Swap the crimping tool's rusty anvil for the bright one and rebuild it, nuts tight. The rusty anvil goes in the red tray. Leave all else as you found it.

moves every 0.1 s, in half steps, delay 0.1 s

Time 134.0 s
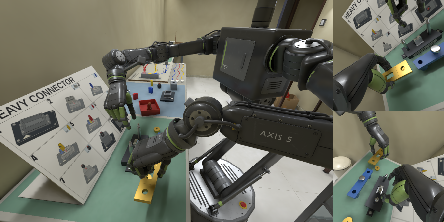C531 R472573359528596495491497400030t515515624i515579626m506543574r490540566l478539560e493532450 L492582316497600499599503490034t513478624i523429625m507429625r490457556l478458551e589533284

R502482602499500539500e497476626 L464462591
R503484606498500538500e509478626 L463462594
R503486608497500536500 L462464595
R502484609497500536500 L462470595e420496538
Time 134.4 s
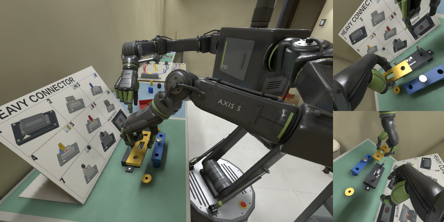C531 R470570381499600493491493401033t515514624i515580626m506543574r490540566l478539560e492528478 L483576335497600499599502490034t514478624i523429625m508429625r490457556l478458551e573535289

R500486610497500536500 L464476591501500502500e425494542
R500486610498500533500 L474492572
R500488610500502532500 L485512543
R499488608499502531500 L495518516
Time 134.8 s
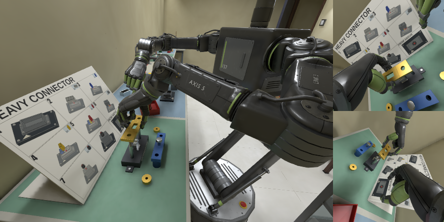C531 R468568406473596490493488401033t515514624i515580626m506543574r490540566l478539560e501526504 L476573352497600499599503490034t514478624i523429625m508429625r490457556l478458551e557535297

R498488607498500529500
R498490607500500528500 Lt506463486
R497488609500500528500
R499488597498500522500
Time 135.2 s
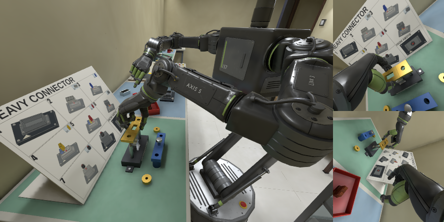C531 R466565429452587489496485401033t515514624i515580626m506543574r490540566l478539560e517525525 L475575353497600499599503490034t514478624i523429625m508429625r490457556l478458551e556537299

R498490579500502516500
R498494549500502509500
R501496518499500503500
R501498502
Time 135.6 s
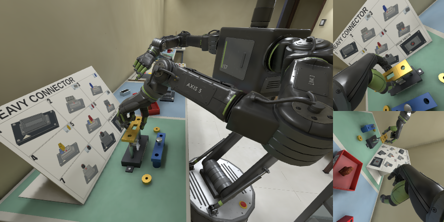C531 R465563444443581488497483402033t515513624i515580626m506543574r490540566l478539560e532523536 L475575353497600499599503490034t515478624i523429625m508429625r490457556l478458551e556537299

hold
hold
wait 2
R504498495
hold
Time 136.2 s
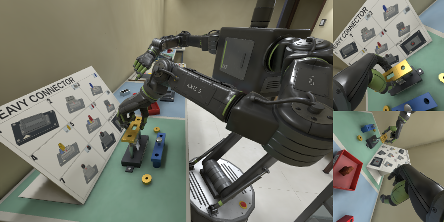C531 R465563444443581488497483402033t515513624i515580626m506543574r490540566l478539560e533523536 L475576353497600499599503490034t515478624i523429625m508429625r490457556l478458551e556537299

hold
L503496498
L503498496
L503502496
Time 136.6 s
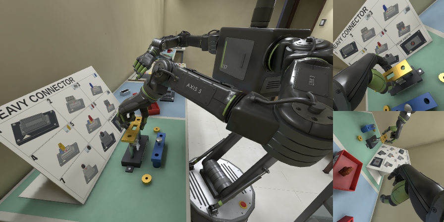C531 R465563443443581488497483402033t515513624i515580626m506543574r490540566l478539560e533523536 L475576353497600499599503490034t515478624i523429625m508429625r490457556l478458551e556537299

L503514496
L503526498
L503530498
L502526499
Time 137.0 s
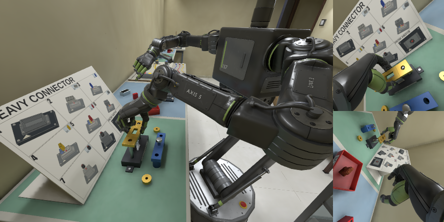C531 R465563443443581488497483402033t515513624i515580626m506543574r490540566l478539560e533523536 L475580353497600499599503490034t515478624i523429625m508429625r490457556l478458551e557539299

L503512501
hold
hold
hold
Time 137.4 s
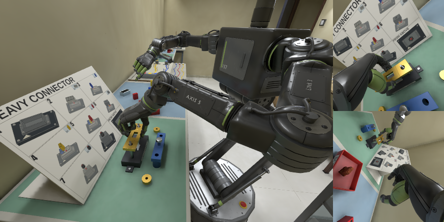C531 R465564443443581488497483402033t515513624i515580626m506543574r490540566l478539560e533523536 L475584353497600499599503490034t516478624i523429625m508429625r490457556l478458551e557541299

L504514500
L504532500
L503540498
L504536500
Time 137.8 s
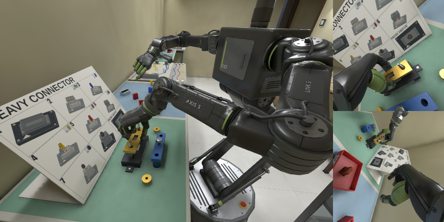C531 R465563444443581488497483402033t515513624i515580626m506543574r490540566l478539560e533523536 L475588353497600499599503490034t516478624i523429625m508429625r490457556l478458551e558542299

L504522500
hold
hold
hold
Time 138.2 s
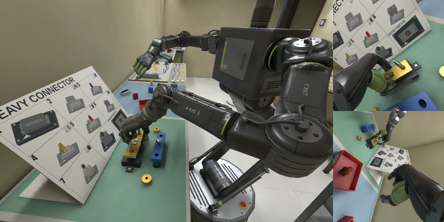C531 R465564443443581488497483402033t515513624i515580626m506543574r490540566l478539560e533523536 L475593353497600499599503490034t516478624i523429625m508429625r490457556l478458551e558545300

L503510498
L503522498
L502516499
L503504498
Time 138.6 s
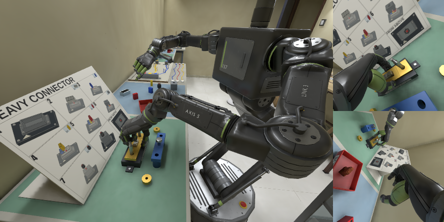C531 R465563444443581488497483402033t515513624i515580626m506543574r490540566l478539560e533523536 L475596353497600499599503490034t516478624i523429625m508429625r490457556l478458551e559546300

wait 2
L503502498t502480495i499509498m499509497
Lt501500500i500500501m500501500
Lt500502500i500498500m500498500
L502500499t500505500i500497500m500497500
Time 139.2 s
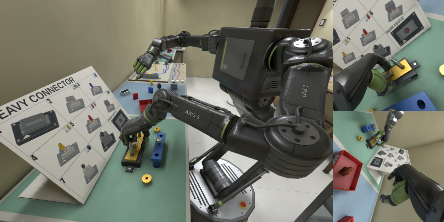C531 R465563444443581488497483402033t515513624i515580626m506543574r490540566l478539560e533523536 L475596353497600499599503490035t516478624i523428626m507428625r490457556l478458551e559547300

Lt500508500i500494499m500494499r500501502l500501501
Lt499507500i500494499m499494499r500504503l501503503
Lt499506500i500498500m499498500r500501505l500501504
Lt500501500r500501503l500501503
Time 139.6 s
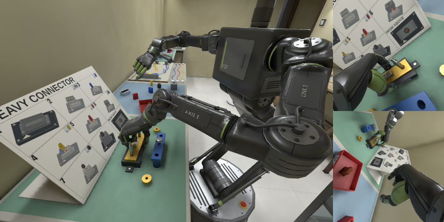C531 R465564444443581488497483402033t515513624i515580626m506543574r490540566l478539560e533523536 L475596353497600499599503490048t515485624i524422625m507422625r490459558l478460552e558547300

Lt500498500r500499505l500499504
Ll501501504
Lr500499503l501501504
Lr500500502
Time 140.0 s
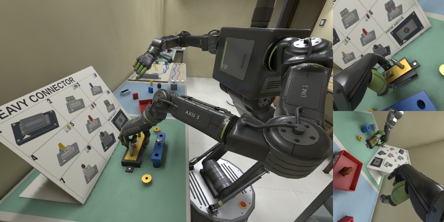C531 R465563443443581488497483402033t515513624i515580626m506543574r490540566l478539560e533523536 L475596353497600499599503490048t515485624i523422626m506422625r490459563l478460557e558547300

L502484499e496486497
L502464499r500501501
L502448499r500501501
L502442499
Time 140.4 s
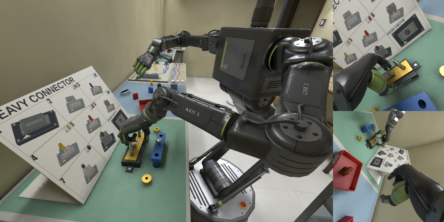C531 R465563443443581488497483402033t515513624i515580626m506543574r490540566l478539560e533523536 L475593353497600499599503490047t515484624i523422626m506422625r490459565l479461560e558544300

L503438498
L505440497
L522448494t500496500i500503500m500502500
L552460491502500499500t501487499i500507499m500506499r500500498l500499498
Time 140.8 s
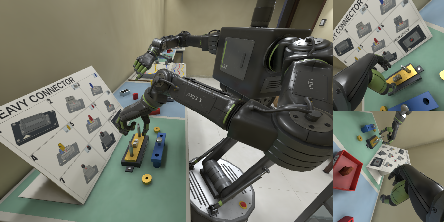C531 R465563444443581488497483402033t515513624i515580626m506543574r490540566l478539560e533523536 L475580353497600499599503490047t515484624i523422626m506422625r490460566l479461560e557539299

L579480485503498501500t500494499i500504499m500503499r500500499l500499500
L592502485503498501500t499503500i500499500m500499500r500500501e565494461
L582522486503500498500t499507501l500500501
L548536491
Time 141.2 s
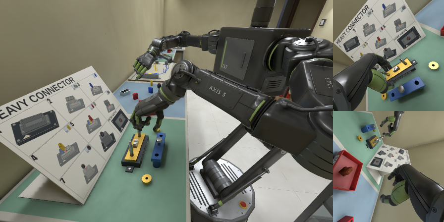C531 R465564443443581488497483402033t515513624i515580626m506543574r490540566l478539560e533523536 L490576350496600500599504491036t516478623i523427625m506426624r490460565l479460559e568537292

L521534497502500499500i500499500
hold
hold
L502498499
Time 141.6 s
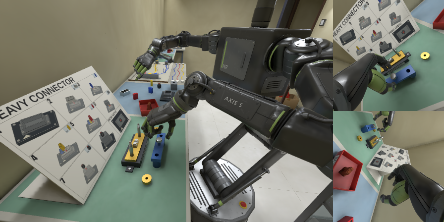C531 R465563443443581488497483402033t515513624i515580626m506543574r490540566l478539560e532523536 L497582350497600501600503491043t515483624i524424625m506424625r490460566l478461559e574539289

hold
hold
hold
L500500500
hold
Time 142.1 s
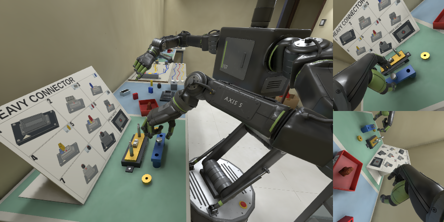C531 R465563443443581488497483402033t515513624i515580626m506543574r490540566l478539560e532523536 L497582350497600501600503491044t515483624i524424625m506424625r490460566l478461559e574539289

hold
L502498499
hold
L502502499
L502516499
L503534501
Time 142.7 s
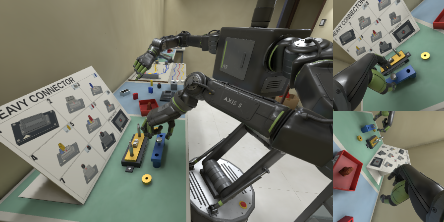C531 R465563443443581488497483402033t515513624i515580626m506543574r490540566l478539560e532523536 L497583350497600501600503491044t515483624i524424625m506424625r490460566l478461559e574539290

L503540501
L503536501
L502528499
L502522499
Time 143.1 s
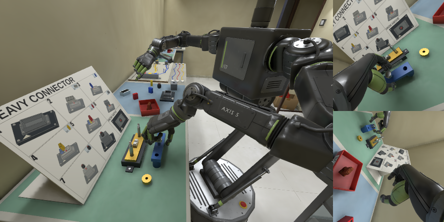C531 R465563443443581488497483402033t515513624i515580626m506543574r490540566l478539560e532523536 L497591350497600501600503491044t515483624i524424625m506424625r490460566l478461559e574543290

L503512501
hold
hold
L502498499t500494500i500505500m500504500
hold
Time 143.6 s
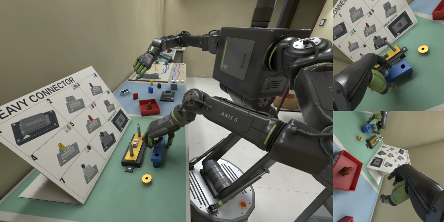C531 R465563443443581488497483402033t515513624i515580626m506543574r490540566l478539560e532523536 L497594350497600501600503491044t515483624i524424625m506424625r490460566l478461559e575544291

Lt500495500i500505500m500504500
Lt500496500i500505500m500504500
Lt500496500i500505500m500504500
Lt500496500i500505500m500504500
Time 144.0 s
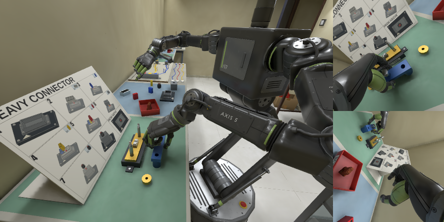C531 R465563443443581488497483402033t515513624i515580626m506543574r490540566l478539560e532523536 L497594350497600501600503491032t515477624i524430625m506429625r490460566l478461559e575544291

Lt500501500i500499500m500505500
Lt501488497i499506498m500505498r500500499l500500499
Lt502475492i498513496m499510496r500500497l500500497
Lt504465487i498518495m499514494l501500497
L502494499i498517495r500500497
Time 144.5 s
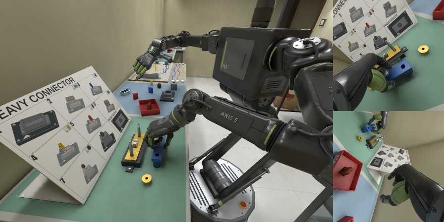C531 R465563443443581488497483402033t515513624i515580626m506543574r490540566l478539560e532523536 L497594350497600501600503491027t515474624i523432625m506432625r490460565l478460558e575544291

L500474500m500515494r500500497l501499498
L496450500i498518494r500500497l500500498
L485426502m499515494r500500497l500500498
L471412502r500500497l500500498e469460502
